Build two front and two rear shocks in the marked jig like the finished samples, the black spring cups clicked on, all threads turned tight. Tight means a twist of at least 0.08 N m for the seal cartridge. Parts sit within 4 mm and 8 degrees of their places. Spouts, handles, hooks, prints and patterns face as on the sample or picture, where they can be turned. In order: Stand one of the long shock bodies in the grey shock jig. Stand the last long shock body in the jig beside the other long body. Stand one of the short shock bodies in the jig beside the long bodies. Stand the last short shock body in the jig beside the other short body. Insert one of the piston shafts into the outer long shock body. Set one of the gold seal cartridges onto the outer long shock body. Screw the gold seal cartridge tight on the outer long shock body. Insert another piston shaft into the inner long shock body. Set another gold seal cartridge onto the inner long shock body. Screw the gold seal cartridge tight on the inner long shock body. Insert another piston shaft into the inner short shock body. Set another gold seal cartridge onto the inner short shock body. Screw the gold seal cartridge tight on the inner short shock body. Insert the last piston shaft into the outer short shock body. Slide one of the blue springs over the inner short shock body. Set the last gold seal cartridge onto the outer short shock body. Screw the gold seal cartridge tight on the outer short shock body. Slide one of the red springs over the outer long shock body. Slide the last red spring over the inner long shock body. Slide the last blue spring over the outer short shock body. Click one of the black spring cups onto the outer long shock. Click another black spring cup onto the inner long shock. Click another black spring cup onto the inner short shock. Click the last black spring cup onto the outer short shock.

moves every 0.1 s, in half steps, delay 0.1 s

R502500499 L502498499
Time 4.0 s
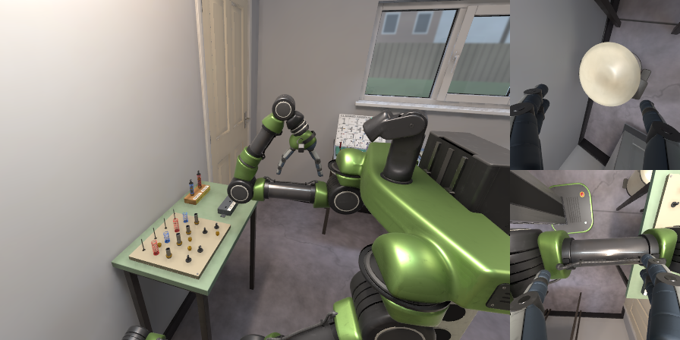C526 R540593442500600500401500515126t500425646i512574647m488574647e490616451 L406742347453588507587548487126t500575645i512426647m488426647e503679333

R502498499 L502496499
R502492499e500498500 L502492499e496490501
R502484499e500490500 L500484500e496482501
R504476499e500482500 L500476500e496472501
R504470499e500474500 L502468499e496466501
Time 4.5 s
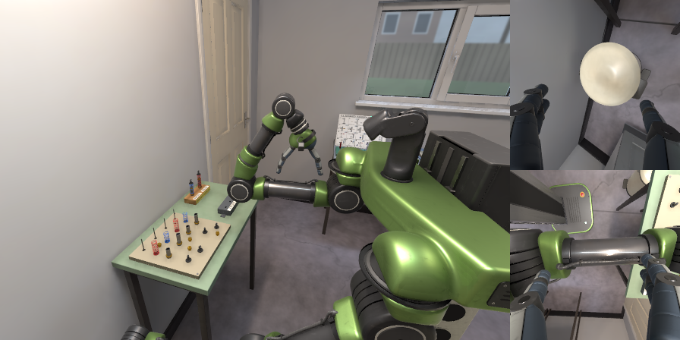C526 R540592442500600500401500515126t500425646i512574647m488574647e490615451 L406741347453588507587548487126t500575645i512426647m488426647e503678333

R504462499e500466500 L502460499e498458501
R502454499e500460500 L502452499e498452501
R502448499e500452500 L502446499e496448501
R502440499e500446500 L502438499e498446501
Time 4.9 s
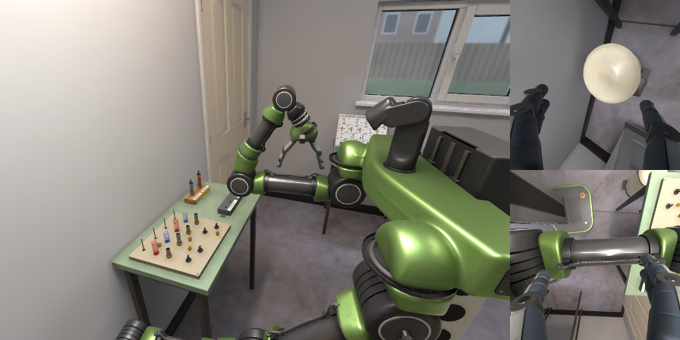C526 R540585442500600500401500515126t500425646i512574647m488574647e490608451 L406733347453588507587548487126t500575645i512426647m488426647e503672333

R502440499e500444500 L502438499e498446501
R502442499e500446500 L502440499e496446501
R502446499e500452500 L502446499e496446501
R502448499e500454500 L502448499e496446501
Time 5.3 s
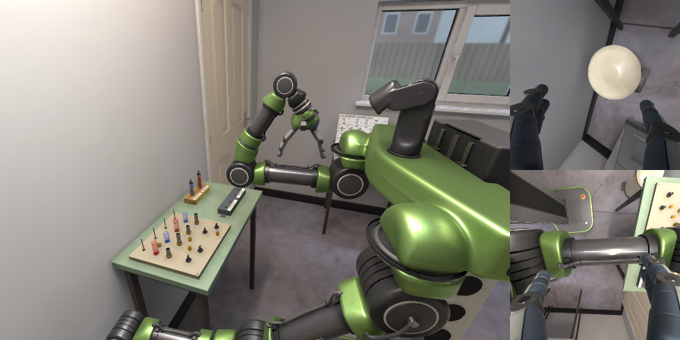C526 R540574442500600500401500515126t500425646i512574647m488574647e489598451 L406723347453588507587548487126t500575645i512426647m488426647e503663333

R504450499e500454500 L502448499e496446501
R504448499e500454500 L502448499e496446501
R504450499e500456500 L502450499e496446501
R502448499e500454500 L502448499e496446501
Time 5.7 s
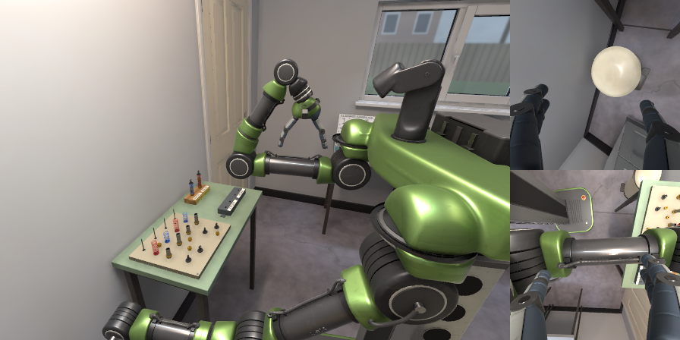C526 R540566442500600500401500515126t500425646i512574647m488574647e489589451 L406714347453588507587548487126t500575645i512426647m488426647e503654333

R502450499e500456500 L502450499e496446501
R502448499e500454500 L502446499e496446501
R504450499e500454500 L502448501e496446501
R504450499e500454500 L502448501e496446501
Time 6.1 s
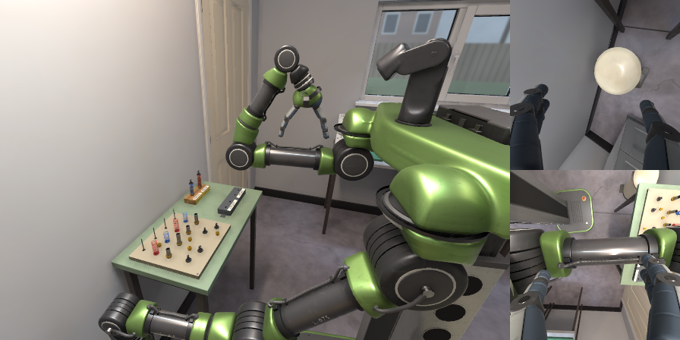C526 R540557442500600500401500515126t500425646i512574647m488574647e489580451 L406705347453588507587548487126t500575645i512426647m488426647e503646333

R504450499e500456500 L502450499e496446501
R502450499e500456500 L502450499e496446501
R502450499e500456500 L502450499e496446501
R502450499e500456500 L502448499e496446501
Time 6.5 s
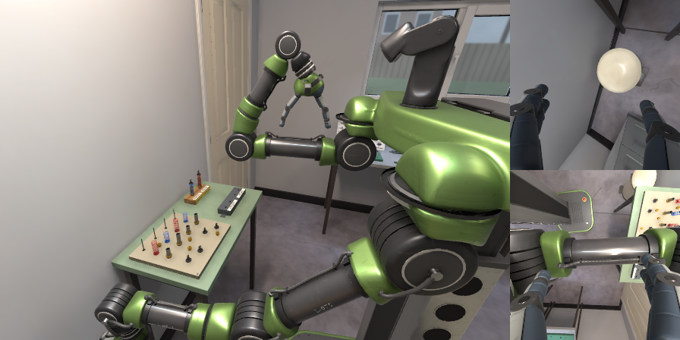C526 R540549442500600500401500515126t500425646i512574647m488574647e489571451 L406698347453588507587548487126t500575645i512426647m488426647e503637333

R502450501e500456500 L502448499e496446501
R504450501e500456500 L502448499e496446501
R504450499e500456500 L502450499e496446501
R504448499e500452500 L502446499e496446501
